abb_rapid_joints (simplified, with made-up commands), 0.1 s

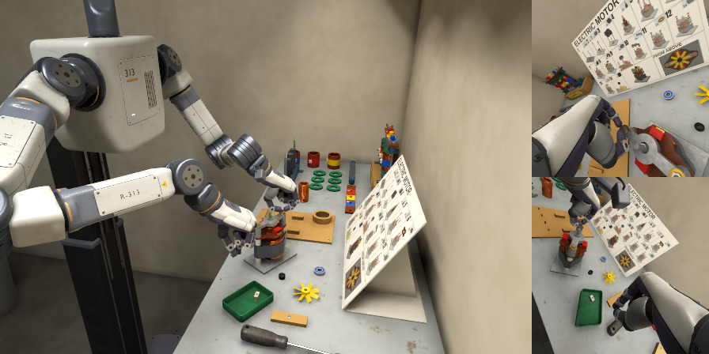R joints 34 64 -57 127 43 -57 32, 442 -202 178, -2 -1 -100, 86 50 -2, 0, tips 13 38 123, 19 48 125, 7 44 68, -10 41 61, -21 40 55. L joints 27 12 -53 106 -9 -109 72, 489 68 137, -3 6 -100, -89 -46 0, 0, tips 18 -35 106, 19 -56 108, 6 -45 63, -10 -42 56, -22 -42 51. Torso joints 904. Base. Camera 668 -846 644, -22 89 -39, 97 24 -1
T_ROB_R: MoveAbsJ [34.2,63.7,-56.7,127.0,43.3,-57.0,32.0], v10, fine, tool0;
T_ROB_R: g_MoveTo 0.0;
T_ROB_R: Set_thumb [12.6,38.2,123.1];
T_ROB_R: Set_index [19.1,48.1,124.7];
T_ROB_R: Set_middle [6.5,43.7,68.4];
T_ROB_R: Set_ring [-9.9,41.0,60.5];
T_ROB_R: Set_little [-21.1,39.7,54.7];
T_ROB_L: MoveAbsJ [27.2,11.9,-52.8,106.1,-9.0,-108.5,72.4], v10, fine, tool0;
T_ROB_L: g_MoveTo 0.0;
T_ROB_L: Set_thumb [18.0,-35.5,105.9];
T_ROB_L: Set_index [18.6,-56.0,107.7];
T_ROB_L: Set_middle [6.2,-44.9,62.6];
T_ROB_L: Set_ring [-10.4,-42.2,56.4];
T_ROB_L: Set_little [-21.8,-41.8,51.2];
Set_torso [904.1];
Set_base [0.0,0.0,0.0];

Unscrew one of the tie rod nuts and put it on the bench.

T_ROB_R: MoveAbsJ [34.2,63.8,-56.7,126.9,43.4,-56.8,31.9], v20, fine, tool0;
T_ROB_R: Set_thumb [14.4,41.8,122.1];
T_ROB_R: Set_index [19.2,51.0,124.7];
T_ROB_R: Set_middle [6.5,43.7,68.3];
T_ROB_R: Set_ring [-10.1,41.3,61.0];
T_ROB_R: Set_little [-20.6,39.7,54.5];
T_ROB_L: MoveAbsJ [27.4,11.7,-52.7,106.2,-8.9,-109.1,72.1], v20, fine, tool0;
T_ROB_L: Set_thumb [18.0,-38.5,104.9];
T_ROB_L: Set_index [19.6,-53.1,105.7];
T_ROB_L: Set_middle [6.2,-45.0,63.2];
T_ROB_L: Set_ring [-10.7,-42.5,56.1];
T_ROB_L: Set_little [-21.4,-41.8,51.1];
